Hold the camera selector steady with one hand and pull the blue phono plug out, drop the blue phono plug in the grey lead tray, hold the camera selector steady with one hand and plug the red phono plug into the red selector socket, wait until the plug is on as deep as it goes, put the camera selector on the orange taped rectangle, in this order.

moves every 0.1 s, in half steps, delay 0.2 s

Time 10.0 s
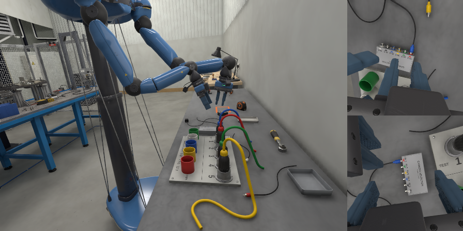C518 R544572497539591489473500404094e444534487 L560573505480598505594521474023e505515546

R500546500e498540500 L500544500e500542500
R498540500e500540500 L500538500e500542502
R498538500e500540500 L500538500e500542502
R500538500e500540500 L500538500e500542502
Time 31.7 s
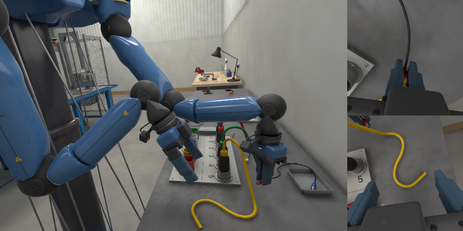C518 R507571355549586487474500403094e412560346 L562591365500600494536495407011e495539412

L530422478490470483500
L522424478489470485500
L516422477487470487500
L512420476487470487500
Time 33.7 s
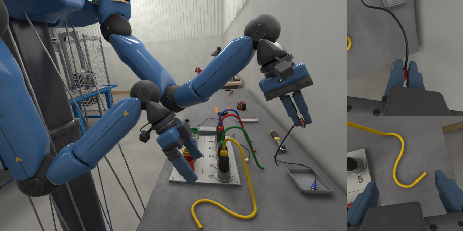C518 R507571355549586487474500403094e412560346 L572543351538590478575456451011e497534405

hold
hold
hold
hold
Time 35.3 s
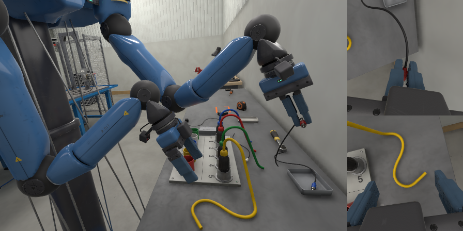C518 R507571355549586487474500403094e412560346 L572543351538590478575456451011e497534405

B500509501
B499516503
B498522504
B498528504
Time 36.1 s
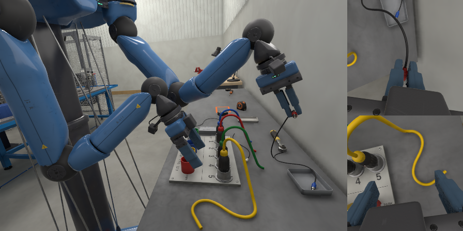C518 R514571374549586488476500403094e419560363 L578542371538590478576456452011e502534424

B497551508
B497554509
B497558509
B497559510
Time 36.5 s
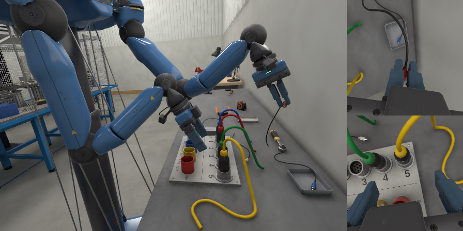C518 R521571398549586489479500402094e426560384 L586543397539590480577456454011e508534448

B496561510
B496561510
B496562510
B496561510
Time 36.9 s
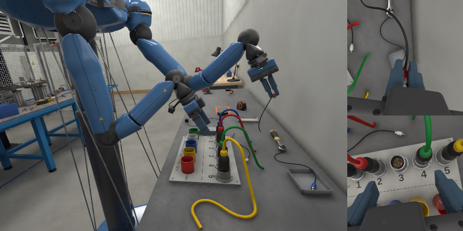C518 R529571427549586491482500402094e435560411 L594543428539590481579456457011e515534477

B497560509
B497559509
B497557509
B497553509
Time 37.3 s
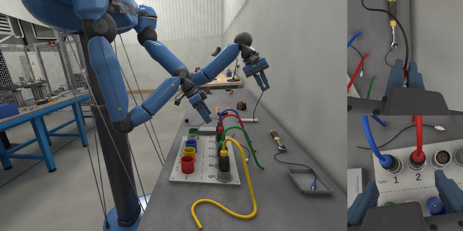C518 R536571457550586492485500401094e443560437 L601543460540590482580456459011e520534505

B497550509
B497547508
B497542506
B498537506
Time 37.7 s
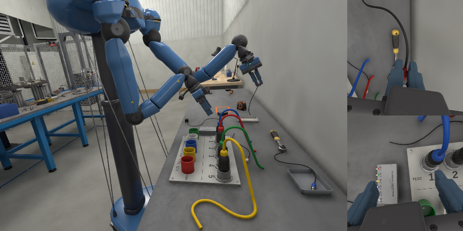C518 R542571482550586493487500401094e448560460 L606543486541590483581456461011e525534530

B498532505
B499526504
B499520503
B499514503
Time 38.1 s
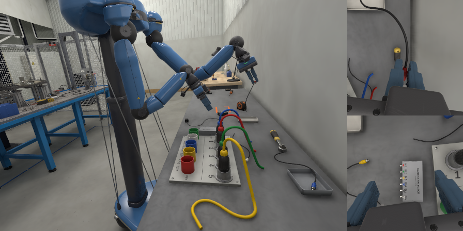C518 R545571498550586494489500401094e452560474 L609543503541590483582456463011e527534545

B499508501
hold
hold
B500501501
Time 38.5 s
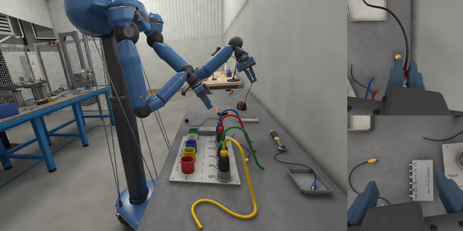C518 R545571502550586494489500401094e453560478 L610543508541590483582456463011e527534550

B500503501
B500504501
B500504501
B500505501
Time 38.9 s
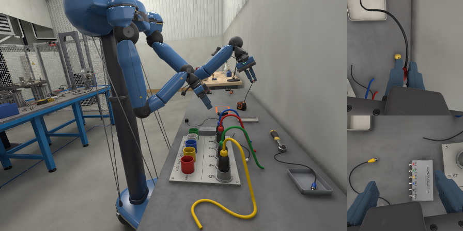C518 R546571503550586495489500401094e453560479 L610543509541590484582456463011e527534551

B500506500
B500507500
B499507501
B499508502
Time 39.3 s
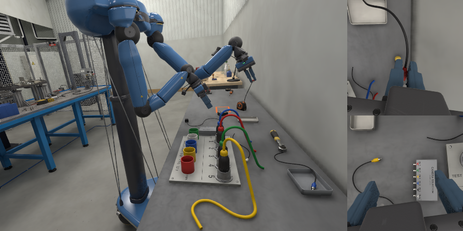C518 R546571506550586495490500401094e453560482 L610543512541590484582456463011e528534554

B500509502
B500509501
B499509501
B499510502
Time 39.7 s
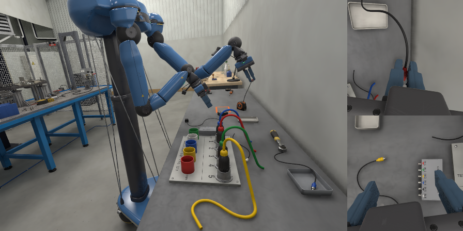C518 R547571510550586495490500401094e454560485 L611542516541590484582456464011e528534558

B500511502
B500511502
B499510502
B499510502
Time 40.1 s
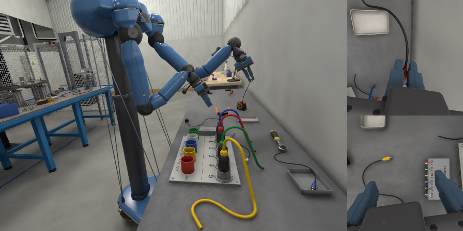C518 R548571515550586495491500400094e455560490 L612543522541590484582456464011e529534563

B499511501
B500511501
B500510502
B500510502
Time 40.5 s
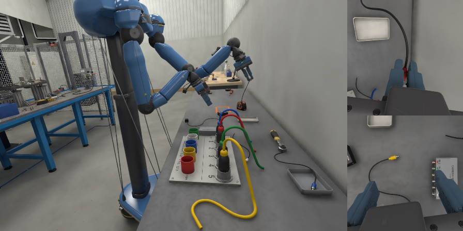C518 R548571520550586495491500400094e456560495 L613543527541590484582456464011e530534568

B499510501
B499509501
B499508502
B500508502
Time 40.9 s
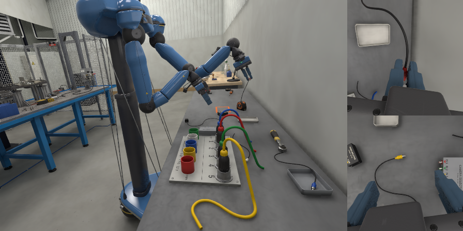C518 R549571526550586496492500400094e457560499 L614543533541590485583456465011e530534573

B500508501
B500507501
B499506501
B500505501
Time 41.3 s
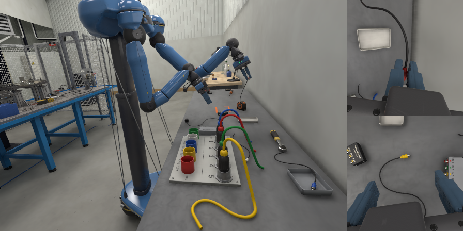C518 R550571529550586496492500400094e458560502 L614543536541590485583456465011e531534576

B500504500
B500503500
B499503501
hold
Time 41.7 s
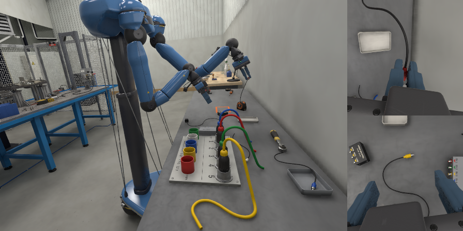C518 R550571531550586496492500400094e458560504 L614543539541590485583456465011e531534578

hold
hold
hold
hold
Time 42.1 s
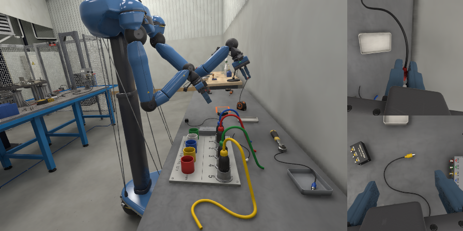C518 R550571532550586496492500400094e458560505 L614543539541590485583456465011e531534579

hold
hold
hold
hold
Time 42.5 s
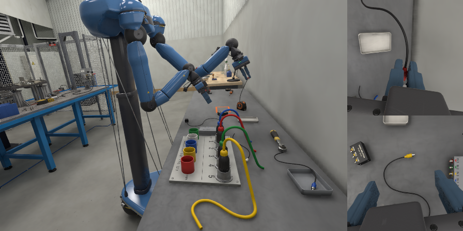C518 R550571531550586496492500400094e458560505 L614543539541590485583456465011e531534579

hold
hold
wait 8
R497508485500502500500 L487498493495500495500
R494520464500504500500 L469498484492500490500
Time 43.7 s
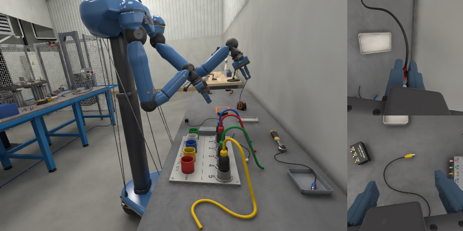C518 R550571531550586496492500400094e458560505 L614543539541590485583456465011e531534579

R492532437500508498500 L440500474493498494500
R487544415499512498500 L418500466494498501500
R486552404499512498500 L406502462493498504500
R486552402500512498500 L405504459492498506500
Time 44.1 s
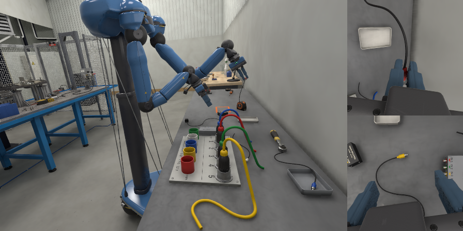C518 R549576521550586494488500401094e450561501 L605543535545587481581451468011e522540579

R488552405499514498500 L405510459494498509500
R489550409499514498500 L407518460493498511500
R492538430499510498500 L413536459494498515500
R493524453499506498500 L423556459498498518500
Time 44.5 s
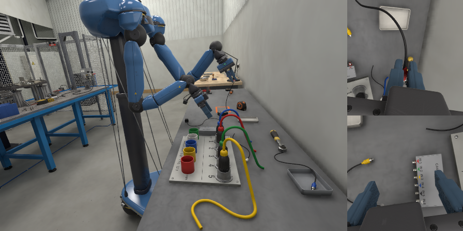C518 R546588500551586489478500402094e439559502 L584544526542588477584453472011e511546577

R497512479 L439574463503500521500
R499504494 L456586469505500524500
L471594473505498524500
R500500500 L479598475507498522500
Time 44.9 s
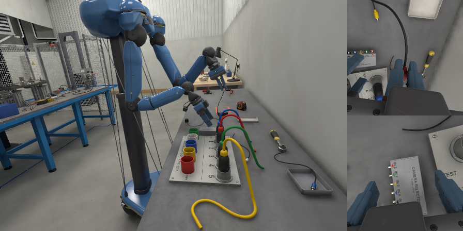C518 R545593492551585487475500403094e437559504 L569558518529593477590465473011e505549577

L483598477508498520500
L483598477506498518500
L483594477506498518500
L482586479508498518500
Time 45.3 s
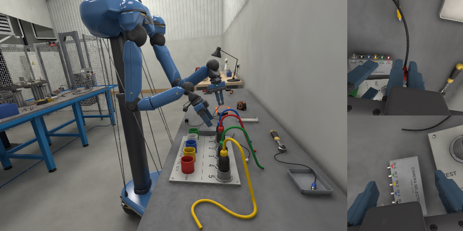C518 R545593492551585487475500403094e437559504 L564580512513598483595483474011e504549576

L487566485508498516500
L492542492509498514500
L495518497506500510500
hold
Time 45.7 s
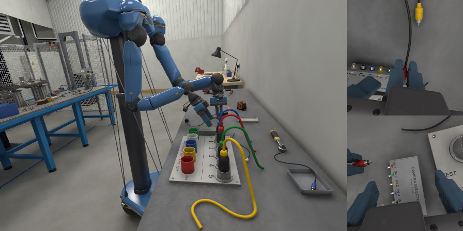C518 R545593492551585487475500403094e437559503 L561597508500599490597497475011e507546572

hold
hold
hold
R499516504 L499510504
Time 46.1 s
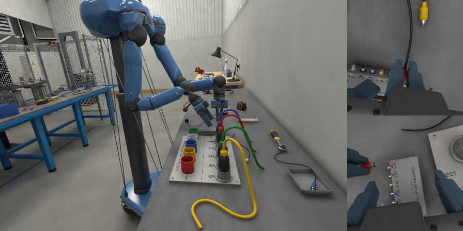C518 R545593492551585487475500403094e437559503 L560598508498600491597500474011e507545572

R496534507500502500500 L497518505
R496548507 L495526503500502498500
R496552507500502500500 L496530499
R497544503 L497528497
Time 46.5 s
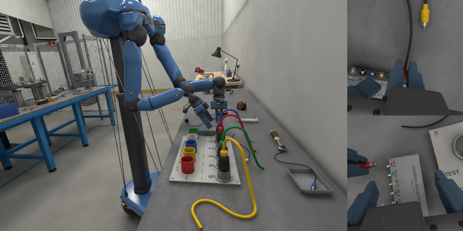C518 R544598493551585486474500404094e435559503 L560601509498600491597500474011e507546572

R498528500 L497520495
R498514500 L499510498
hold
L500500500
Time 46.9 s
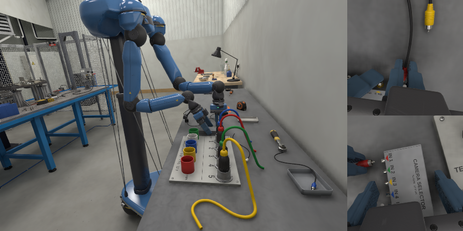C518 R544606493551585486473500404094e434559503 L559606508498600492596499474011e506546572

hold
R500500500500500500460
R500500500500500500460
R500500500500500500460
R500498500
R500498500500500500460
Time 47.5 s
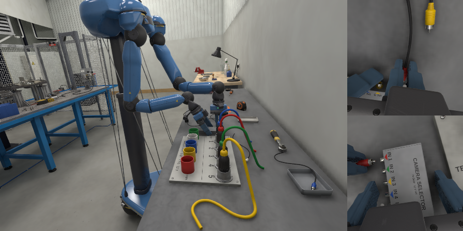C518 R544606493551585486473500404094e434559503 L559606508498600492596499474011e506546572

hold
hold
hold
hold
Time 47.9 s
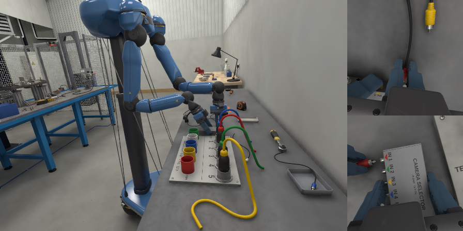C518 R544606493551585485473500404069e434559503 L559606508498600492596499474011e506546572

hold
L499500494501500502500
L496500489
L496498489
L498498489
L498498491
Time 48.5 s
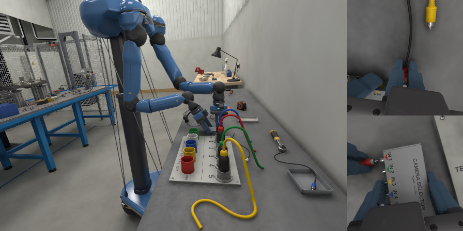C518 R544606493551585485473500404069e434559503 L559607507497600492596501474011e507545571

L498500491
R501502502 L498500491
R501502502502498500500 L498498491498500500500
R503502505502496499500 L498498491
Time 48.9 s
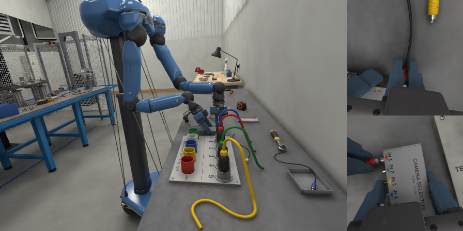C518 R544606493551585485473500404069e434559503 L558607505497600492596501473011e508544569

R503502507 L498498491498500501500
R503502507502496499500 L498498491
L498498491496502501500
hold
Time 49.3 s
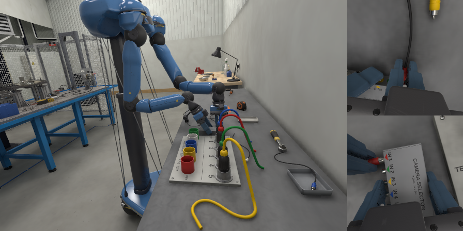C518 R544606493551585485473499404069e434559503 L558607504497600492596501474011e508544569

hold
R504502511504494499500 L496498491
R505502514504492499500 L497498487
R505502515504490499500 L495498485496502501500
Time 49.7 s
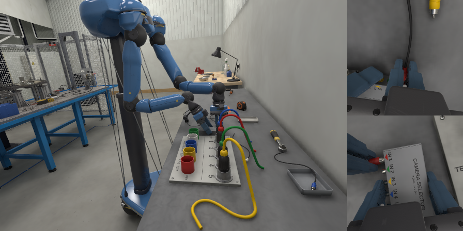C518 R544606493551585486473500404068e434559503 L558607504497600492596500473011e508544569

R506502518504488499500 L494498482
R506502518504488499500 L496498483494500501500
R506502518504488499500 L496498483
L495496485
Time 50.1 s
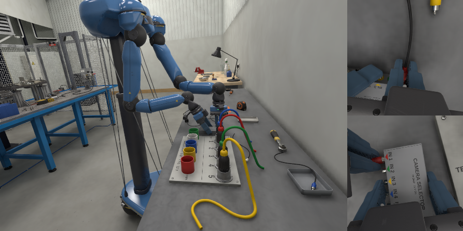C518 R544606493551585487475500403069e434559503 L558607503497600492596500473011e508544568

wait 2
R505502512504494499500 L497496487496502501500
R503502507502500499500 L498496489498502501500
R502502500500502500500 L499496496500500500500
R501502496500502500500 L500498502
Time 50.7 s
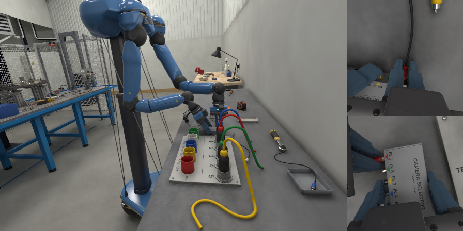C518 R544606494551585487475500403069e434559503 L558607502497600492596500473011e508543568

R501502496498502500500 L500498502500500500500
hold
R500502498500500500500
L500498500
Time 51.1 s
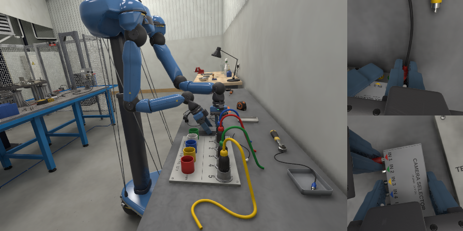C518 R544606493551585486473500404068e434559503 L558607502497600492596500473011e508543568

hold
hold
L500498500500500500514
L500498500500500500512
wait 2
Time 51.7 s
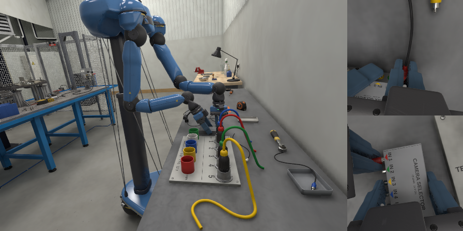C518 R544606493551585486473500404068e434559503 L558607502497600492596500473011e508543568

hold
hold
L500492500
L500476500
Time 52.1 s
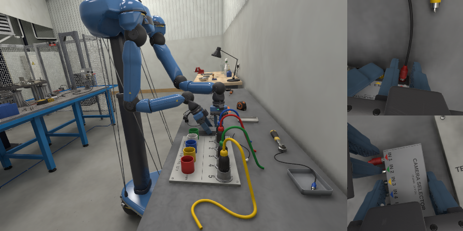C518 R544606493551585486473500404068e434559503 L558606502497600492596500473023e508543568

L496462516
L486454540499500498500
L477462564497500495500
R500502500 L470480585497500495500
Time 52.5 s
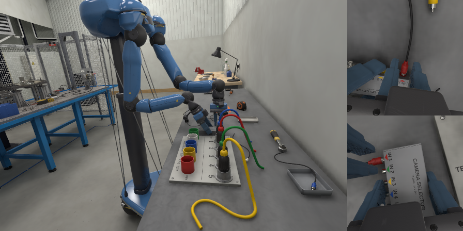C518 R544606493551585486473500404068e434559503 L557600505498600492596500473023e505546572

R500492500 L465494597497500495500
R500476500 L463498598497500493500
R503456505500498500500 L463498596497500493500
R507438514500496502500 L463498598497500493500
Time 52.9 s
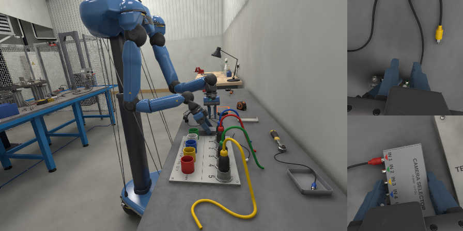C518 R544605493551585486473500404068e434559503 L550596523502599489596495473023e493556588

R518444539499486506500 L463498598497500493500
R530470573497468512500 L463496598497500493500
R540490594497458514500 L465496597497500493500
R544500601497456514500 L465498597497500493500
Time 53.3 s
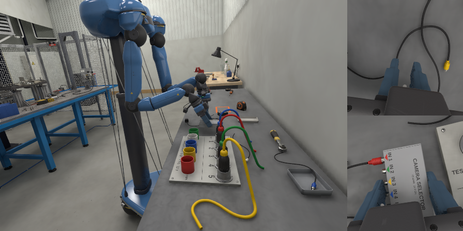C518 R547594500549587489481499402068e442560502 L542595545508599486596488473023e478560605

R544502601499456512500 L463498594497500493500
R542502600502454511500 L464498592497498495500
R540500600502454509500 L470496577497498495500
R542500602503454507500 L479498555499500496500
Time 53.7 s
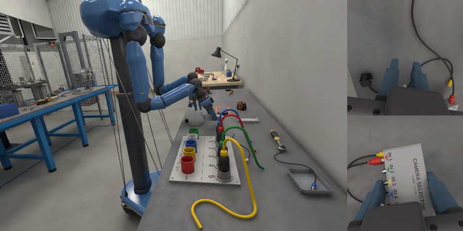C518 R556594521541591503515496401068e458561504 L534594566513598483595483474023e459559617

R542500600503454505500 L489500530
R542500600503454503500 L495500511
R544500601506454501500 L500500502
R544500601506454501500
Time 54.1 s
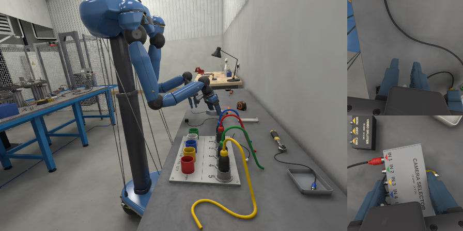C518 R565595544533593517548499413068e474558510 L530594576515597482595480474023e451557619

R542500600506456499500
R542498600509456496500
R540498600512456495500
R541498598512456495500
